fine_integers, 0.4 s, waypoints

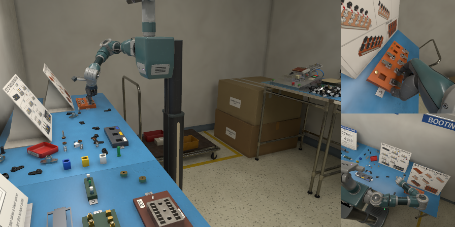R 355 -357 947, 0 -1 -100, -3 -100 1, 25, tips 15 19 124, 15 73 125, 7 43 73, -10 40 64, -22 39 59. Base. Camera 543 1381 1389, -39 -87 -30, -91 41 1
35547,-35739,94651,31302,-543,63,2467,1521,1877,12418,1484,7344,12542,669,4344,7301,-989,4030,6430,-2159,3883,5858,0,0,0

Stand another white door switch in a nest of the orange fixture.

38762,-21022,99480,30664,6862,1,2148,1511,2099,12424,1492,7273,12534,667,4358,7347,-989,4020,6575,-2124,3899,5867,11,-6,1
